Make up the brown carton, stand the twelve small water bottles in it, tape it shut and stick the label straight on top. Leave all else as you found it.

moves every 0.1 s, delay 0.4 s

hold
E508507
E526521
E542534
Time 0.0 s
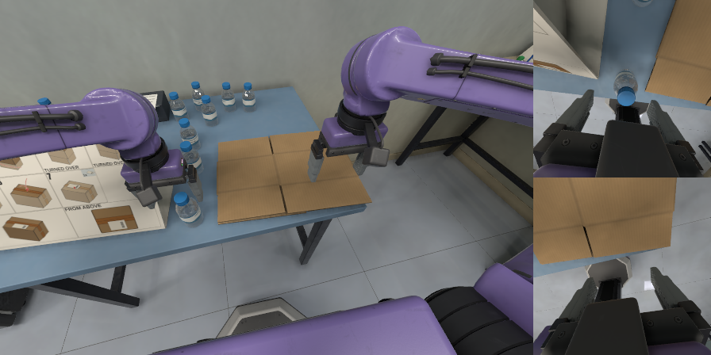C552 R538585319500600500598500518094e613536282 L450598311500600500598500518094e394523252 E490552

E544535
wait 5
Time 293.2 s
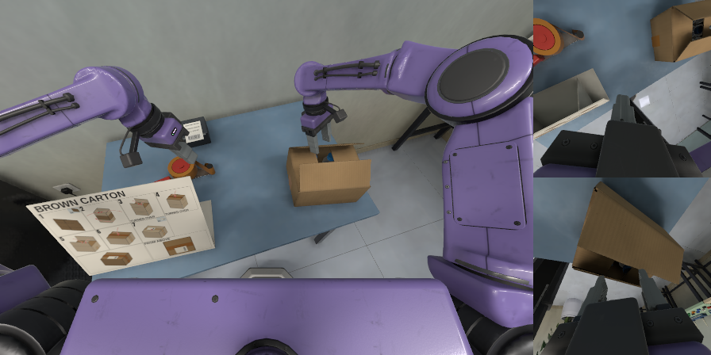C560 R545631355530592477565498576056e566540305 L448606325532595503592470474000e372558263 E500560

L485497497
L495499499498498501500
hold
hold
hold
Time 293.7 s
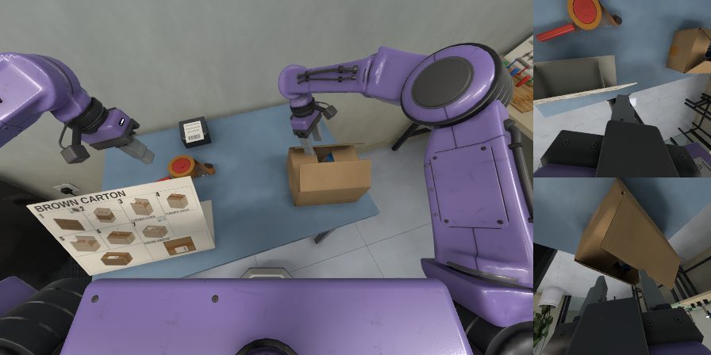C560 R540631355537590477552500585056e561542306 L429602321530595501595470499000e369564251 E500560

B501500505
B503500513
B505500524
B506500533
R498500500 B508500542
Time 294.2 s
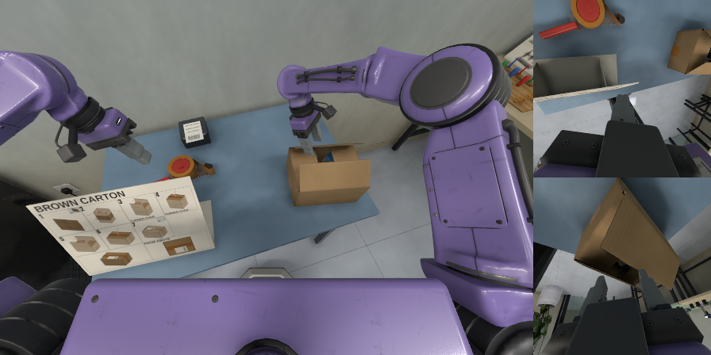C560 R540631355537590477552500585056e560542306 L428602321530596500596470500000e368564251 E500560

B510500551
R498499500 L499500499 B512501558
R499500501500499500500 B513501565
R499500501 L499500500 B514501571
B515501577
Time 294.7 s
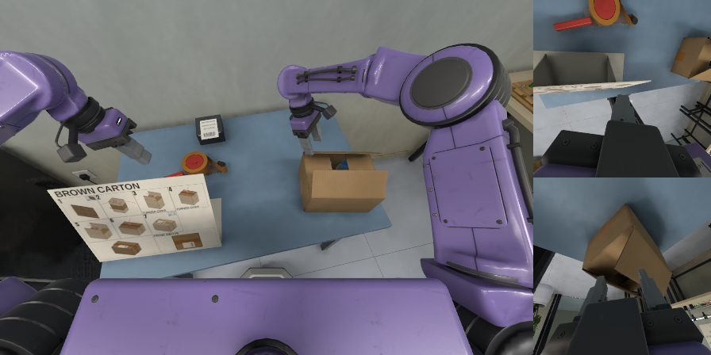C560 R540631355537590477552500585056e562542304 L428602321529596500596471500000e369564253 E500560

L499500499 B516501582
B516501586
L499500499 B516502588
B516502589
B517502588
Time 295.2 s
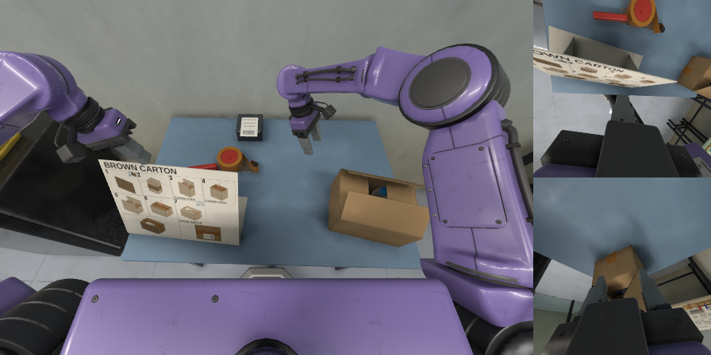C560 R540631355537590477552500586056e562542303 L428602321530596500596470500000e369564254 E500560

B516502585
R500500500 B516502583
B515502579
B514502575
B512502568
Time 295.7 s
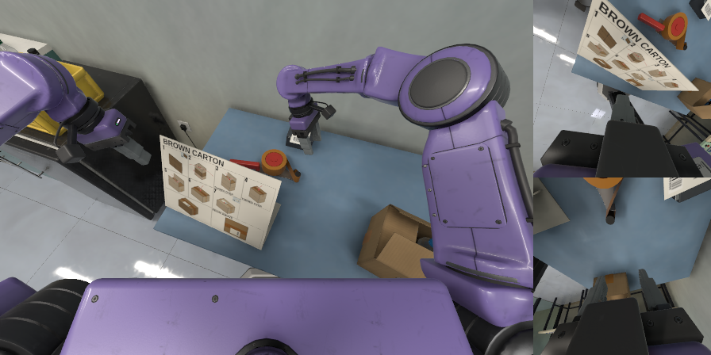C560 R540631355537590477552500586056e563542303 L428602321530595500595470500000e369565254 E500560

B511502561
B509501553
R502500499 B508501545
L502499500 B506501536
B505501527
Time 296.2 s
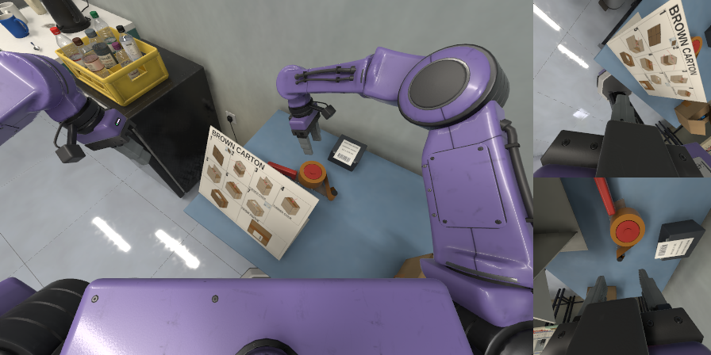C560 R540631355538590477552500586056e562543304 L428602321530595500595470500000e369565252 E500560

B502501516
R502499499 L502500501
hold
hold
hold
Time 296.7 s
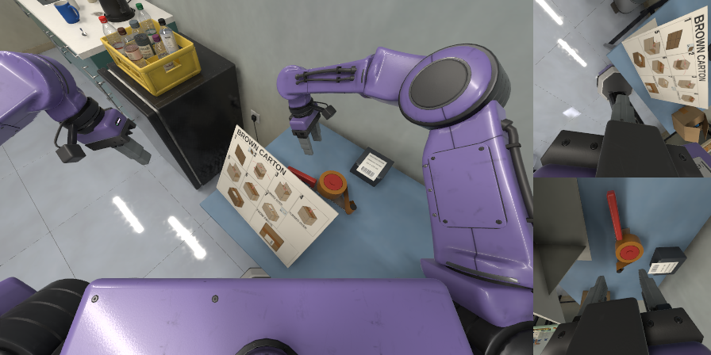C560 R540631355538590477552500586056e561542305 L428602321530595500595470500000e369564251 E500560

hold
hold
hold
hold
R501519500
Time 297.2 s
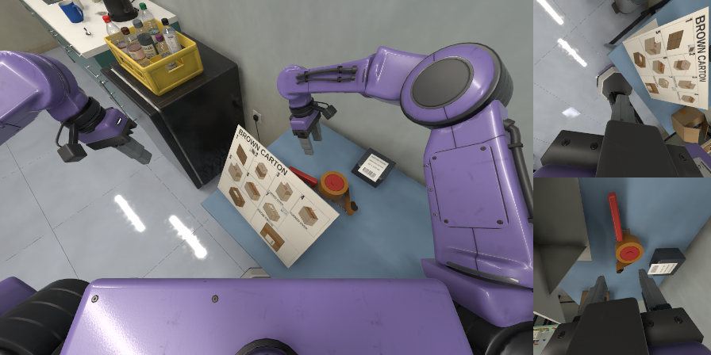C560 R540631355537590477552500586056e560542306 L428602321530596500596470500000e368564251 E500560

R501538500
R502557500500501500500
R502564500
R503567500
R502567500e494546509
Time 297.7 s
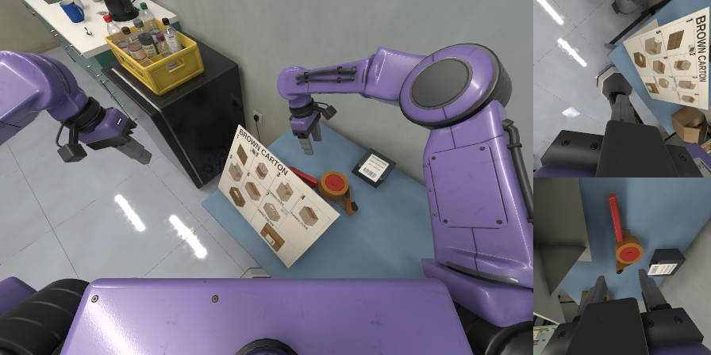C560 R540633355537590477552500586056e560542306 L428602321530596500596470500000e368564251 E500560

R502568499e494551508
R502565499501501501500
R501549499
R501530500
hold
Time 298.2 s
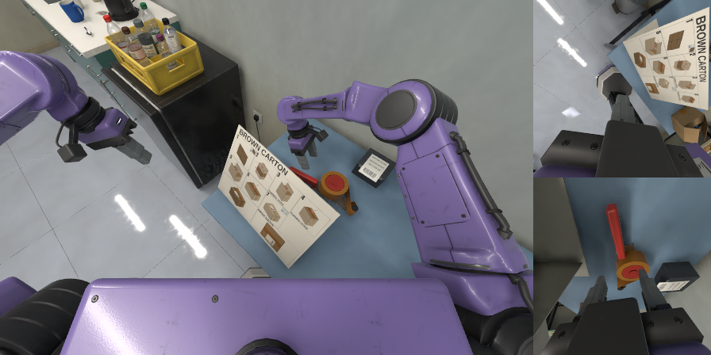C560 R541656355537590476553501585056e557556310 L428602321530596500596470500000e368564251 E500560

hold
hold
hold
R506515497
R512529493
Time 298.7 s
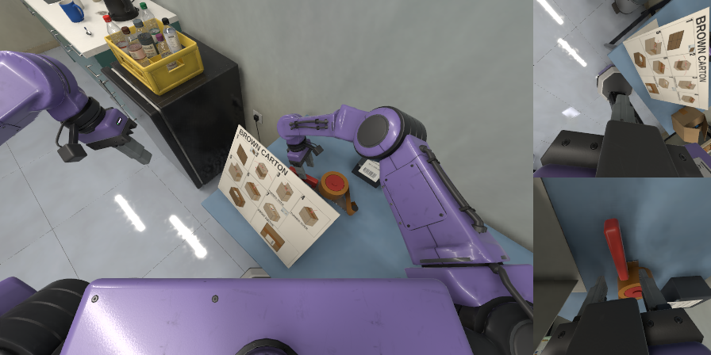C560 R541671355536590477553500585056e556569311 L428602321530596500596470500000e368564251 E500560

R517542490500501499500
R519546489
R516539491
R512529493
R507517495
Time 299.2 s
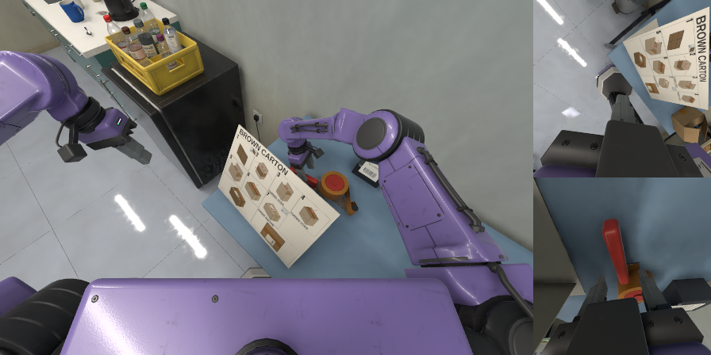C560 R543675354536590477553501585056e556571311 L428602321530596500596470500000e368564251 E500560

R503509497501500500460
R501504498500500500460
R501502499500500500460
R502502501500500500484
hold
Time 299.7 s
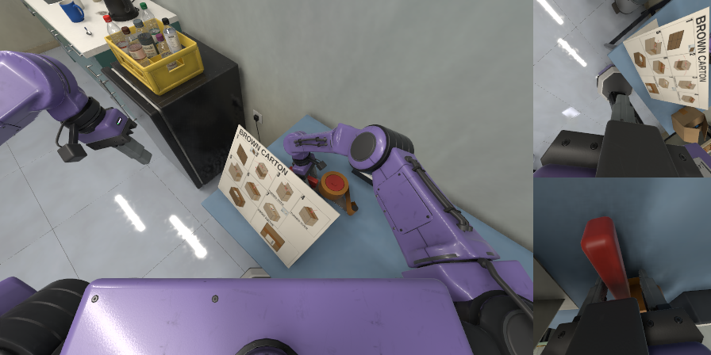C560 R548687351537590476554500584056e556580310 L428602321530596500596470500000e368564251 E500560

hold
hold
hold
R501501501 L504500502500501500500
R501494501501501501500 L518500505502506500500
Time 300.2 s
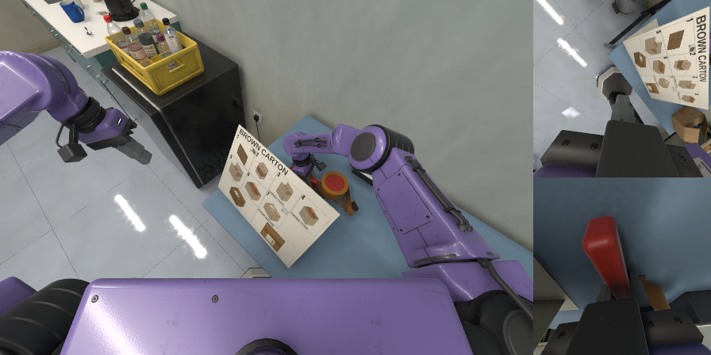C560 R548687351537590477554500584026e557580311 L428602321530596500596470500000e368564251 E500560

R501484501501501502500 L534500510504511499540
R501466502504501506500 L548500513506516499540
R502448502506501509500e528439501 L556499514508518499540
R505433503511504511500e540425495 L558499514509519499540
R508425502514508513500 L559499513509519498534
R511421503516512514500 L560499514509519498500
R514419503517514515500 L560499514508519498500
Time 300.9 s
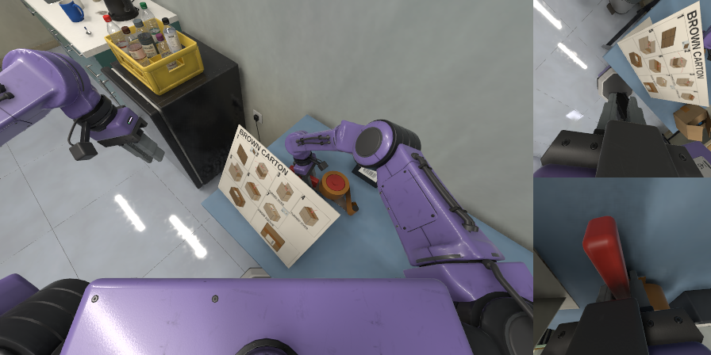C560 R548685350534591478554500584027e559575311 L435602323530595500595470492037e370561255 E500560

R515419504518515515500 L561499515509520498500e528485542
R516418504518516516500e552439453 L560499515509520498500e531489542
R517418504518515516500e552447447 L560500514509520498500
R517417504518515516500e550455443 L560500514508519498500
R518417504519515515500e547462440 L560500514508519498500
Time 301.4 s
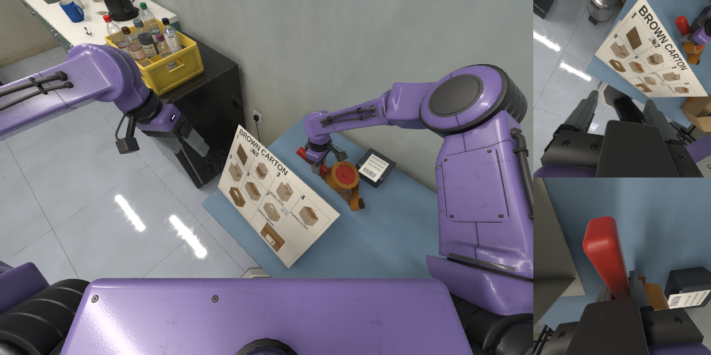C560 R551660352517598492563496578026e575547306 L456602329531595502590471466080e377552271 E500560

R517416504519516515500 L560499515508519497500
R518416505519516515500 L559501515509519497500
R518416505519516516500 L559502515509520497500
R521420505519515516500 L558505514509520498500e543505531
R524425505518515515500 L556508514509519498500e543509529
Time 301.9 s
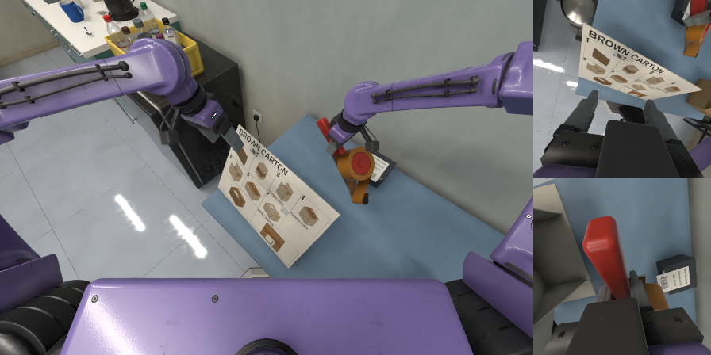C560 R558627354494598517579494561026e597524283 L480602335534594503576475440080e392547289 E500560

R529437506517514514500e537511448 L552511512508518498500e540513526
R532449505515513513500e553542458 L547514512508516498500
R538460506515512513500e567578466 L543517511507516498500
R548470506516513514500e570611470 L543521511507516498500
R561478508518514515500e559632471 L544526511507517498500
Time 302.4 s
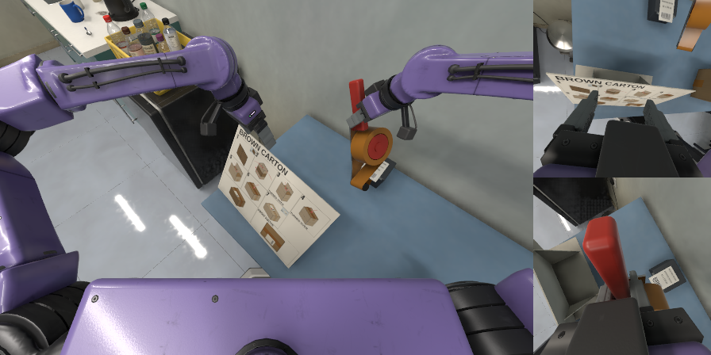C560 R564601356482590541590498544026e608520264 L499603340537593504560480423080e405547298 E500560

R571485509519516516500e540638473 L546530512508518498500
R578491509519517516500e520626471 L547533512509519498500
R582494508519518516500e505600470 L546535512509519498500
R587495507518518516500e497573468 L545536511509519498500
R590495505518518516500e494550467 L545537511509519498500
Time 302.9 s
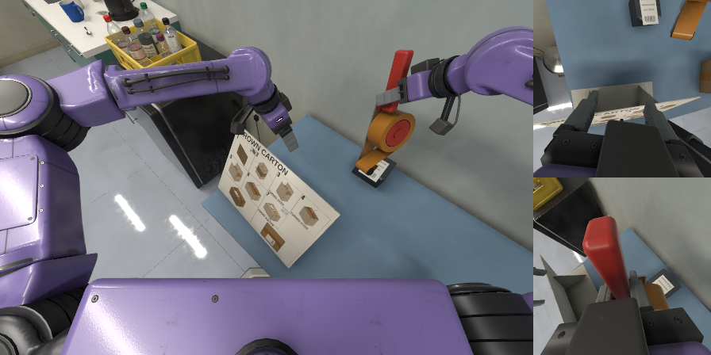C560 R578586358475576560595507531026e630546250 L516609344539592504542486410080e419553306 E500560

R584495503517516515500e494534471 L542534510508517499500
R562497501513512510500e495521481 L531524507506512499500
Re497512490 L518514504
L506505502502503499500
hold
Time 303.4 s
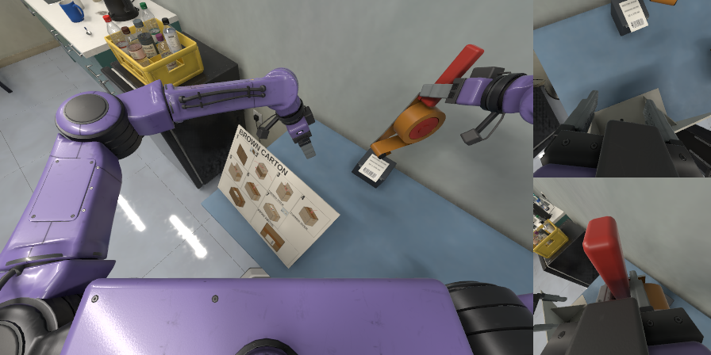C560 R607583362476553581596522514026e634583239 L533622348542591503518495402080e434564310 E500560

L498500500
hold
hold
hold
R500498500 L500499499
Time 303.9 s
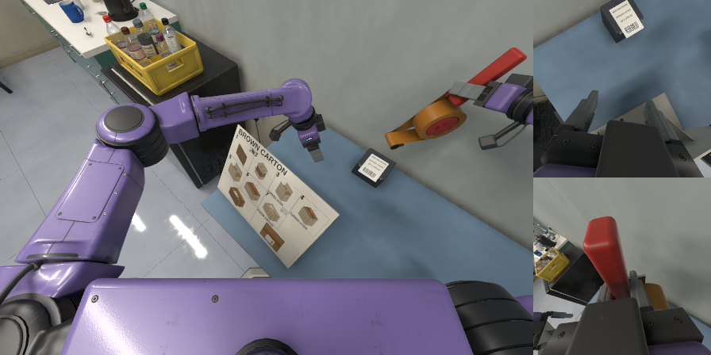C560 R622582362481541589595529507026e633588234 L541628350543590503508500400080e442569311 E500560

hold
hold
R500498499 L500499500
R500498499
hold
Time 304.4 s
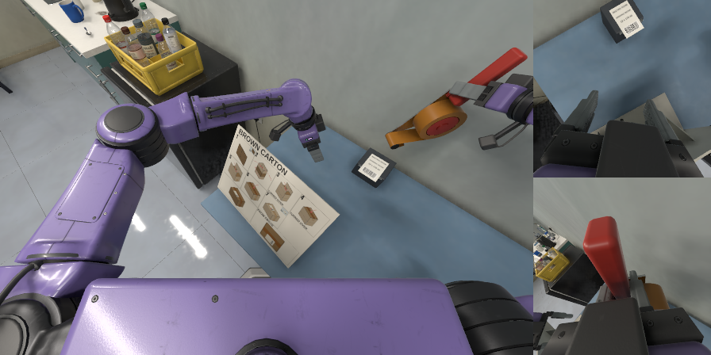C560 R622582362481541589595529507026e633588234 L541628350543590503507500400080e442569311 E500560

hold
hold
B500500497
B498500490
B496500480
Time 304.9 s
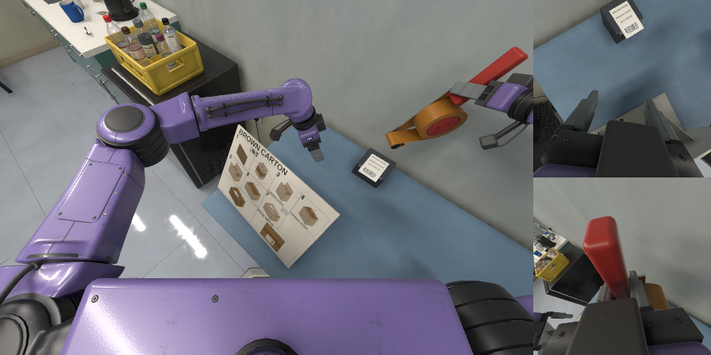C560 R622582362481541589595529507026e633588235 L541628350543590503507500400080e442569311 E500560

R501499497 L501499498 B494500470
R502498496 B493500462
B491500453
R501498498 B489501445
R500498498 L500500499 B487501437
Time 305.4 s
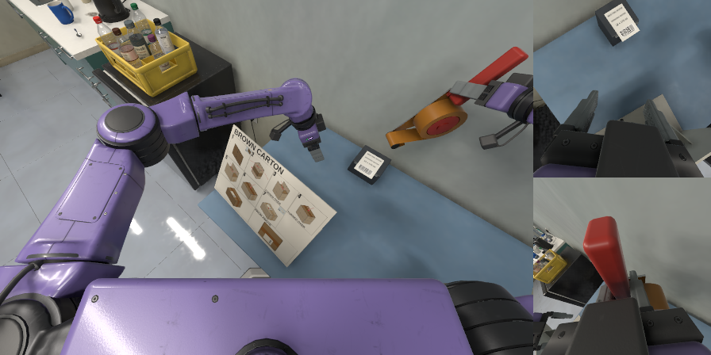C560 R622582362481542589595529507026e633588236 L541628350544590503507499400080e442569310 E500560

R501498497 B486501431
L501499497 B485501426
R500498497 B485501420
B484501416
B484501414
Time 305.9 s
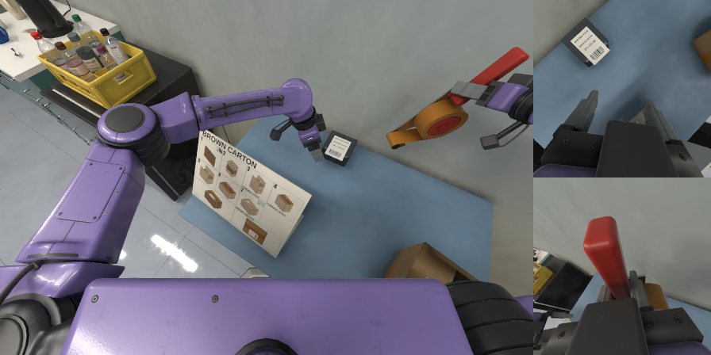C560 R623582362481542589595529507026e633588238 L541628350543590503507499400080e441569310 E500560

B484502413
B484502413
B484502414
B484502417
B485502421
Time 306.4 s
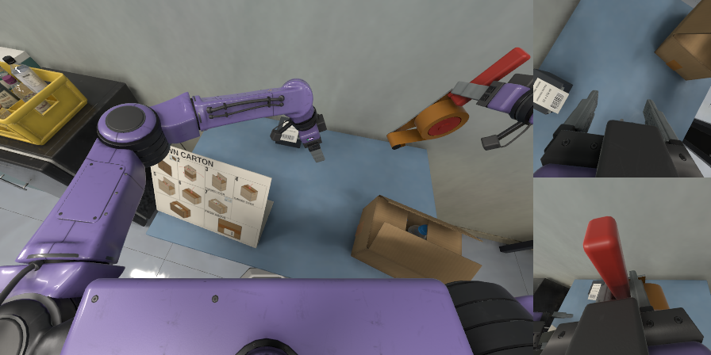C560 R623582362481542589595529507026e632589239 L542628350543590503507500400080e440569310 E500560

B486502426
B488502432
B489501438
B490501445
R498499501 B491501453
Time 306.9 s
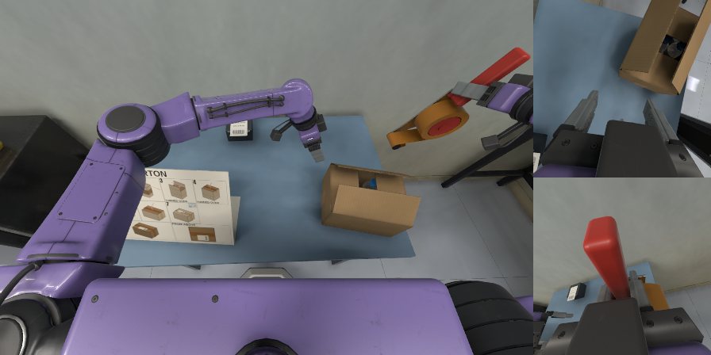C560 R623582362480541589595529507026e632589234 L542628350543590503507500400080e443569311 E500560

L498500500 B493501461
B495501471
R497498501 L497500501 B498501480
hold
R496498502
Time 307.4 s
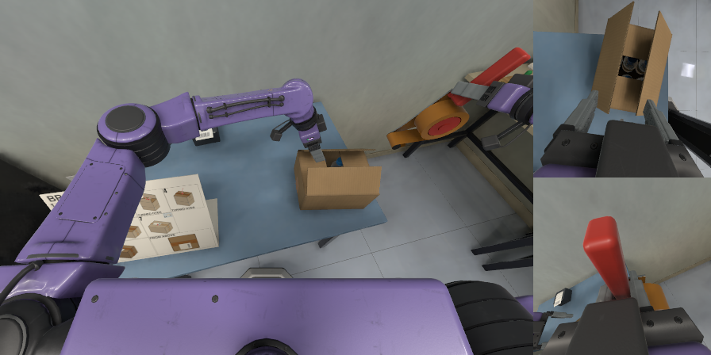C560 R623582362481541589595529507026e632589237 L542628350543590503507500400080e441569311 E500560

R497499502
hold
hold
hold
hold
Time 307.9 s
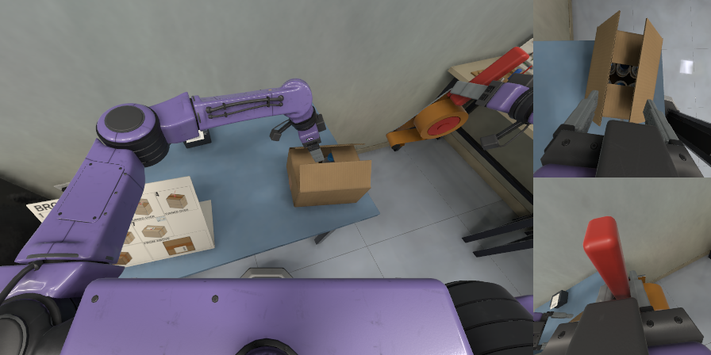C560 R623582362481542589595529507026e633588234 L541628350543590503508500400080e443569311 E500560

hold
R498511499 L497516499 B500500500
R498523498 L496532498500500500512
R498534498 L496546498
R499539498 L497550499e503526499
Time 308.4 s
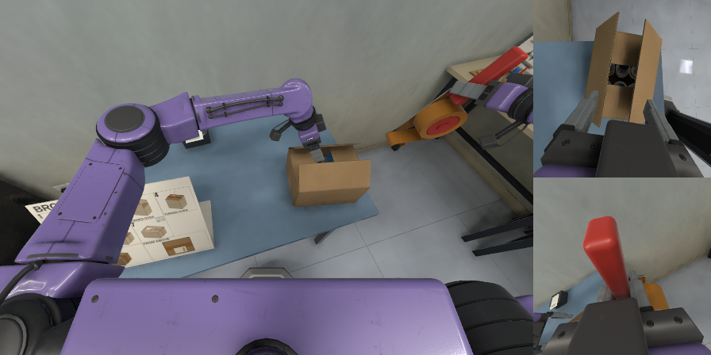C560 R622582363481541589595529507026e633588235 L541628350543590503508500400080e442569311 E500560

R498541499 L499548499e504526498
R498541498 L499545499501499500493e505526498
R498541498499499501500 L499541499
R498539498 L499537499
R499529499 L499529499500500500500
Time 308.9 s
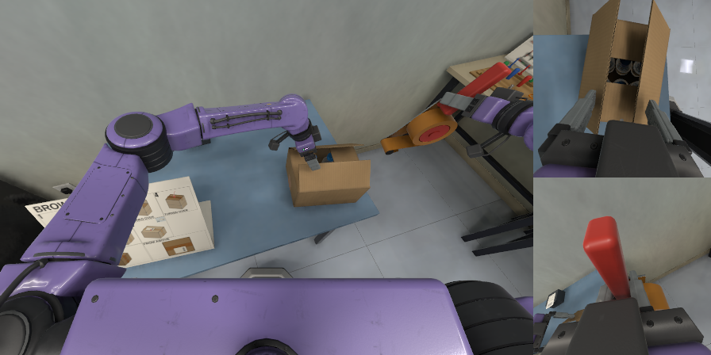C560 R622593362481541589595529507026e632592232 L540642350543590503507499400092e443576311 E500560

R499518500
hold
hold
hold
L499506500
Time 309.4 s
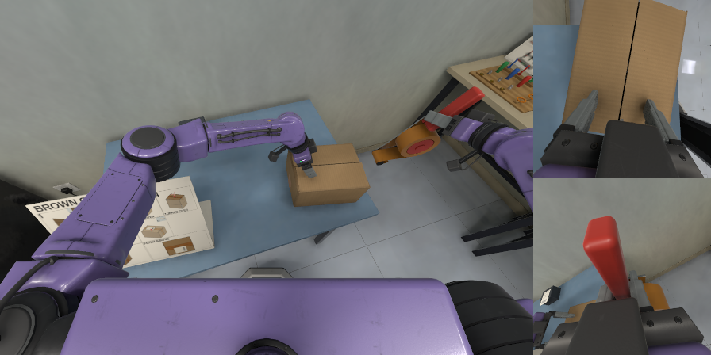C560 R622606362480542589595530508026e631595231 L541653350544590504508500400079e444581311 E500560

hold
hold
hold
R499499502
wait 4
R495516500e497508498
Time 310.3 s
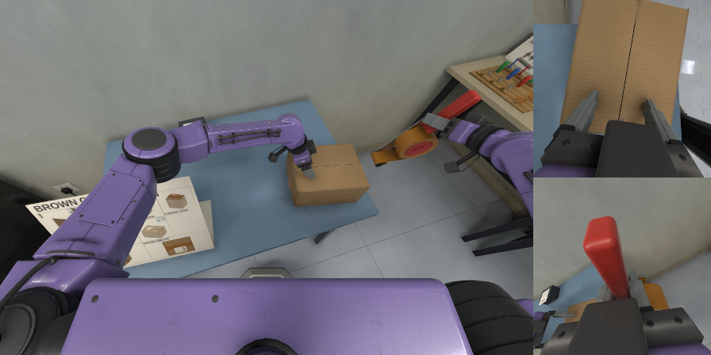C560 R622607362480542589595530508026e631595231 L541653350544590504508500400079e445582310 E500560

R490534500e495512497
R486549499e493516496
R483553499e493515496
R480544499500500500500
R477532498
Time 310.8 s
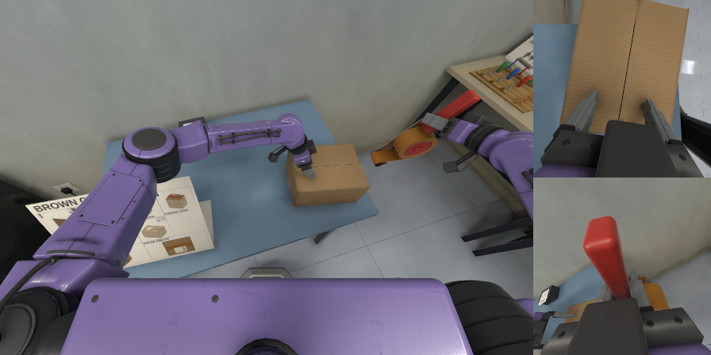C560 R621608362480542589595530508026e631595231 L541653350544590504508500400079e445582310 E500560

R474517498
R474508498
R480503498
R486499499
R490492500
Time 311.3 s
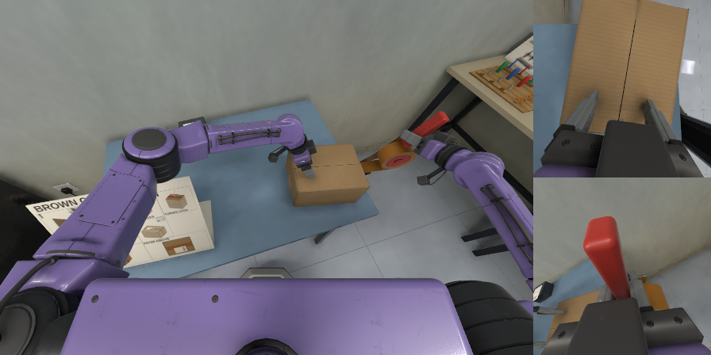C560 R614625362480541589595529508026e628600230 L541653350544590503508500400079e445582310 E500560

R493485500
R493478500e501498501
R494474500
R494472501
R495472501
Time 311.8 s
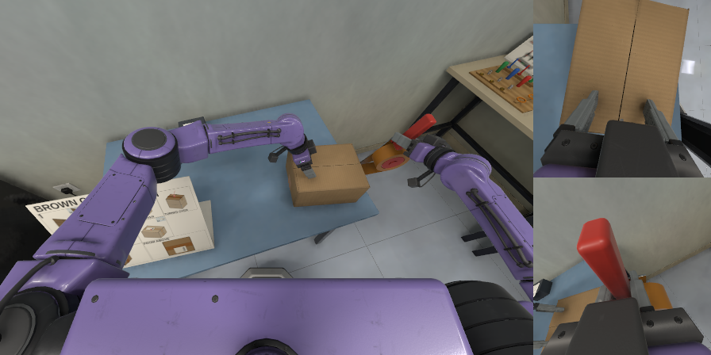C560 R609626361481542589596527508028e628601229 L540653350544590503508500400079e444582310 E500560

R497471501500500502500
R498470501500500501500
R496468501500500497500
R491469500501500493500e503494505
R484475500501500489500
